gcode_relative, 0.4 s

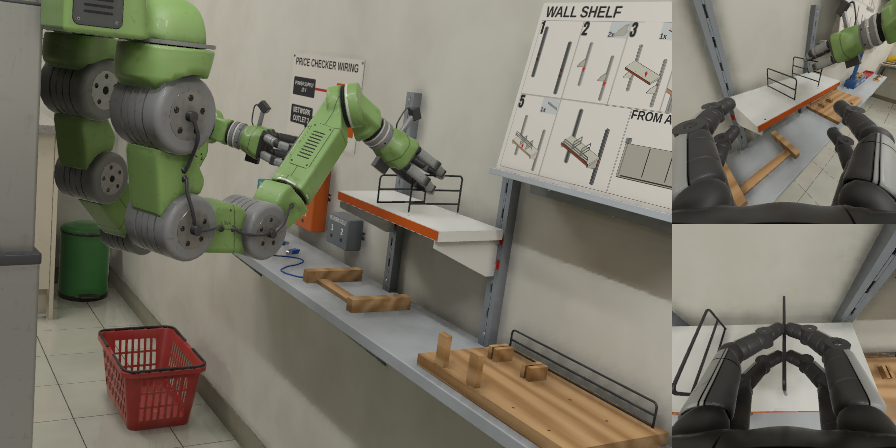R 701 -78 309, 85 -7 -53, -8 -100 0, 0, tips 19 -7 147, 18 8 147, -18 8 146, -18 -8 146. L 574 198 309, 65 -75 -16, -76 -65 0, 110, tips 18 63 147, 18 -62 147, -18 -63 147, -18 63 147. Base. Camera -355 -1300 523, 55 81 -20, 83 -54 11

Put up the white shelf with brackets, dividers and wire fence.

T1 G91 G1 X-0.2 Y-0.2 Z-4.8 A-0.9 B-0.7 C0.1 S0.0
T2 G91 G1 X0.0 Y0.0 Z0.0 A0.0 B0.0 C0.0 S109.8
